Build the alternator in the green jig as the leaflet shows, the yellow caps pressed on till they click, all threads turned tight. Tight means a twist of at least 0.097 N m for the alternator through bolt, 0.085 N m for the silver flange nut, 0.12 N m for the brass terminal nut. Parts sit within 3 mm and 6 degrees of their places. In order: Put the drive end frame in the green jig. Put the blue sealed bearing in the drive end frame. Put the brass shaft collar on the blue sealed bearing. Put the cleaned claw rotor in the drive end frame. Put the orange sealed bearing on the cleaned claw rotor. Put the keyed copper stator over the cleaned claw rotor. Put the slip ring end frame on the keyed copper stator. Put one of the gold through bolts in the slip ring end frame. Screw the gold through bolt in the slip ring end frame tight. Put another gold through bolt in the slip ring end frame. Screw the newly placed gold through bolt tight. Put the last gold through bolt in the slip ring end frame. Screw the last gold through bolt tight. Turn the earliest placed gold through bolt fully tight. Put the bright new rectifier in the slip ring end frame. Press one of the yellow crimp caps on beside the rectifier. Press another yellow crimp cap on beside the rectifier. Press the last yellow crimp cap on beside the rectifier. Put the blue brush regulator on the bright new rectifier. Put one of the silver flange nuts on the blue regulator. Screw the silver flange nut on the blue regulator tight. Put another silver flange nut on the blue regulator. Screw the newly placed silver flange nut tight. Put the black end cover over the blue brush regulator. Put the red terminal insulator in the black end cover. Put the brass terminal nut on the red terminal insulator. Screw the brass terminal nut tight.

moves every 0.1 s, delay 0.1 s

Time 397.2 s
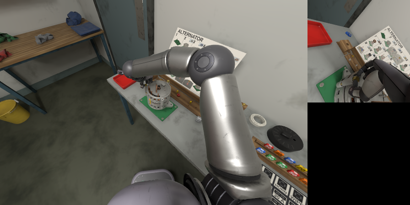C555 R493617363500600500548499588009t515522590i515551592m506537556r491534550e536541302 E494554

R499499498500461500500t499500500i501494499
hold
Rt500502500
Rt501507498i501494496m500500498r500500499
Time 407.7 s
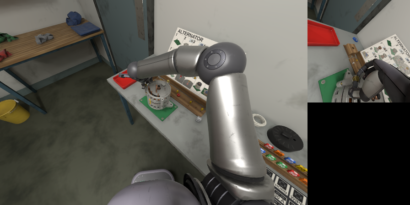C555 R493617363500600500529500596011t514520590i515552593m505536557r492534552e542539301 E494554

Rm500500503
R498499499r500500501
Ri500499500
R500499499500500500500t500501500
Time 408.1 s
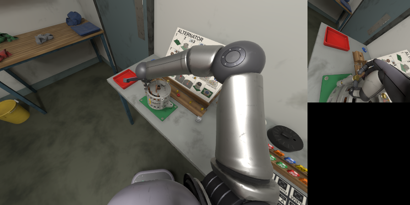C555 R493617362500600500505500600010t514523591i514556592m505536562r492534555e548538301 E494554

R500499499
hold
R499499499501496500500
R499499499501489500500
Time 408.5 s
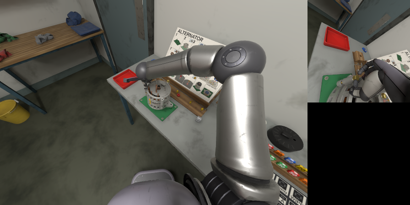C555 R493617362500600500505500600009t514524591i514555592m505536562r492534555e548538301 E494554

R499499500501486500500t501504500i501495500
R500499500500489500500
Rt500504500i500495500
Rt500498500i501495500
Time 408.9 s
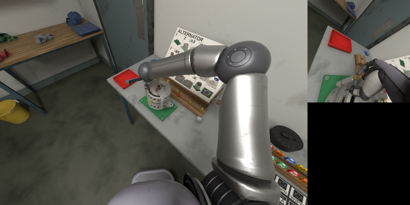C555 R493617362500600501493499600006t515526591i515552592m505536562r492534555e550538300 E494554

Ri501495500
Rt500499499i500499499
Rt500505498i500496497m500500499
Rt501511495i501492494m500500497r500500498
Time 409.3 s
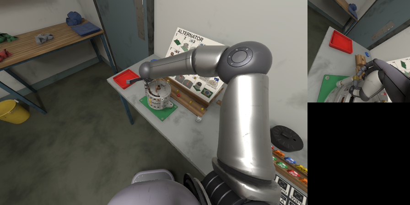C555 R493617363500600500491500600005t515524591i516548592m505536562r492534555e551539300 E494554

R499499498t501513494i502489493
Rm500500497r500500497
R499499499500510500500t501513494i502487493m500500497e494501501
R498499499500528500500r500500498
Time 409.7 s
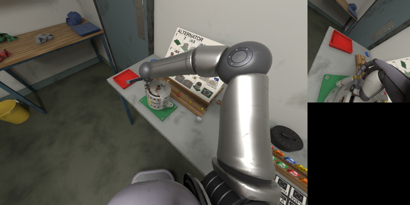C555 R493617362500600500491500600003t515527590i518547591m505536559r492534553e551539300 E494554

R498499499500545500500m500500497r500500498
R499499498500556500500r500500498e455505503
R499500499501560500500
R499500499501561500500t503513494m500500498r500500498
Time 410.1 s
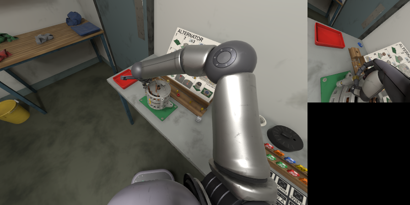C555 R493617363500600500530500596003t514527590i517547592m505536556r492534550e542539301 E494554

R498500499501561500500e454526506
R498500499500561500500
R498500500500539500500t501507497i500493496
R498500501500499500500t500500499i500499500m500500501r500500501
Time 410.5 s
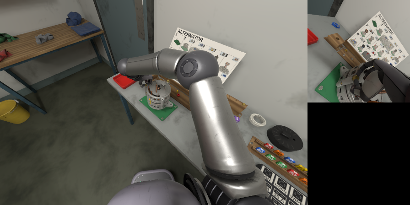C555 R493617362500600501583500556003t513526591i517547592m505536554r492534549e527546303 E494554

R499500501500461500500t500498500i500501500e527479497
R500499500500438500500t501497500i501503500
R500499499500429500500t500496500i500504499e555474495
R500499498499427500500t500496500i499507499m500500502r500500502
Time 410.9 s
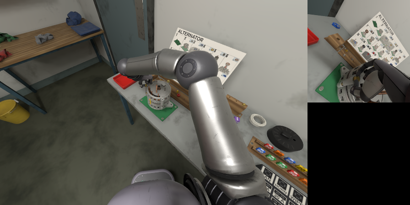C555 R493617363500600501572500570005t513525590i517549593m505536555r492534550e531543302 E494554

R499499498500438500500t501500500i499494499m500500508r500500506
R499499498500460500500t501500500i499495500m500500507
Rt501500500
Rt501501500i500499499
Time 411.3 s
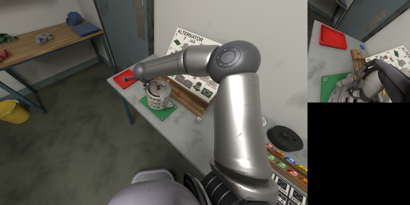C555 R493617362500600500509500600007t514522590i516548592m505536561r492533554e546538301 E494554

Rt500504499i500496497r500500499
Rt501509497i502492495m500500498r500500498
Rt501513495i502488493m500500497r500500497
Ri502488493
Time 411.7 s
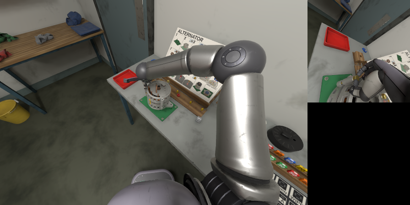C555 R493617362500600500504500600004t515525590i516548592m505536562r492534554e548538300 E494554

R499499498500512500500t501512495i501487492m500500497r500500498e492502501
R499499499500534500500m500500497r500500498
R499499499500555500500r500500498e457509504
R499499499501567500500m500500497r500500498
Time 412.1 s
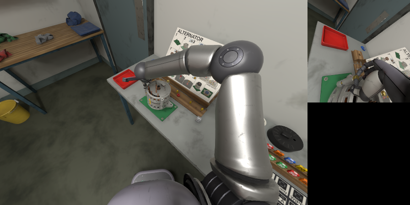C555 R493617362500600500516500599003t515526590i516547592m505536558r492534552e545538301 E494554

R499499499501571500500
R499499499501573500500t502512494m500500498r500500498e447536507
R498499499500549500500t501506497i501493496r500500499
R499499500500506500500t501500500i501500500m500500501r500500501
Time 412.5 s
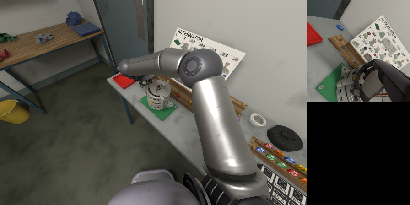C555 R493617362500600500579500561003t514526590i516547592m505536555r492534550e528545303 E494554

R499500500500464500500t501498500i500501500
R500499500500439499500t501496500i500503500e544470494
R500499499500430499500t500495500i499504499m500500501
R500499498500427500500i499504500
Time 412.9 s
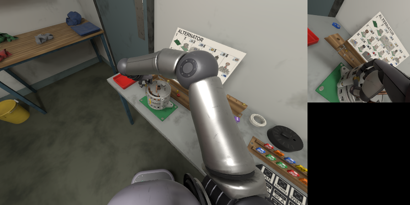C555 R493617363500600500571500570006t514524590i516549593m505536556r492534550e531543302 E494554

R499499498500439500500t500500501i500494499m500500507r500500505e551491496
R499499498500460500500t500500501i500495500m500500506
Ri500494499
Rt500503499i500498498
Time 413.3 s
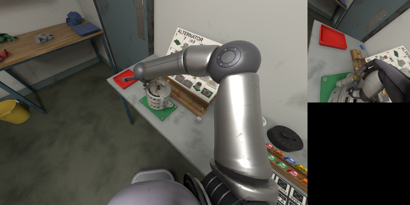C555 R493617362500600501509499600008t514522591i516548592m505536561r492533554e546538301 E494554

Rt501508497i501493496m500500498r500500498
Rt501513495i502490493m500500497
Rt501512495i502489493
Rt501512495i502487492m500500497r500500498
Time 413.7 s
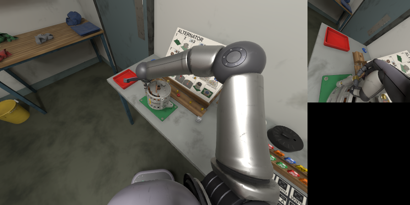C555 R493617362500600500504500600004t514525590i516547592m506536560r492534554e548539300 E494554

R499499498500513500500m500500497r500500498
R499499499500534500500r500500498
R500499499500555500500t502511494i502486491m500500497r500500498e455506503
R500499498501567500500r500500498
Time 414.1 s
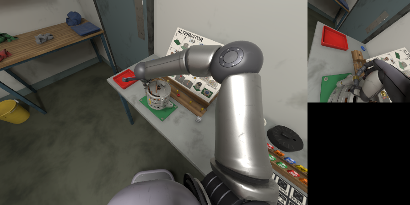C555 R493617362500600500516500599003t514526590i516547592m506536557r492534552e545538301 E494554

R500499498501572500500e446525506
R499499499501573500500t502512494m500501498r500500498
R499499499500549500500t501506497i501493496m500500499r500500499
R499499500500505500500t501500500i500500499m500500501r500500501e496504501
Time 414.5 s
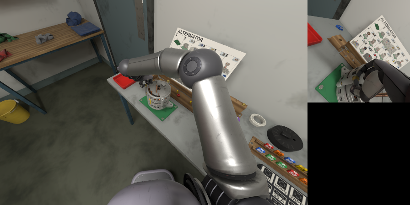C555 R493617362500600500580500560003t514526590i515547592m506537555r492534550e529545303 E494554

R499500500500464500500t501498500i500501500e526481497
R500500500500439500500t501497500i500503500
R500499499500429500500t500496500i500504500e554473494
R500499499500427500500t499496500i499504500
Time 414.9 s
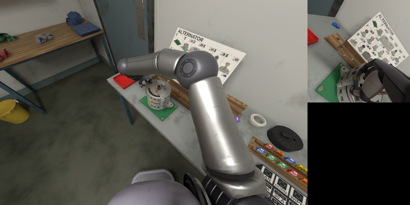C555 R493617363500600500572500570006t514524590i515549592m506537555r492534550e531543302 E494554

R499499498500438500500t500501500i501494499m500500507r500500505
R499499498500460500500t500501500i500494499
Rt501500500i501494499
Rt500502499i500498498
